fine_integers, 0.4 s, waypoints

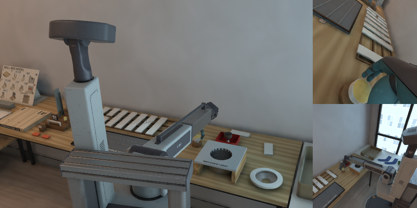R 811 -78 70, -3 -6 -100, 51 86 -7, 62, tips 15 9 122, 24 86 123, 7 86 123, -9 32 78, -18 33 70. Base. Camera -1056 -376 1196, 87 25 -43, 25 -97 -6
81110,-7752,7038,-8206,-30155,1087,6219,1520,889,12173,2395,8595,12290,656,8622,12313,-873,3162,7849,-1848,3264,7044,0,0,0

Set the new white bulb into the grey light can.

81090,-7723,6228,-8205,-30160,1097,6253,1526,889,12174,2393,8625,12285,659,8616,12316,-875,3159,7809,-1772,3236,6992,14,-4,-1
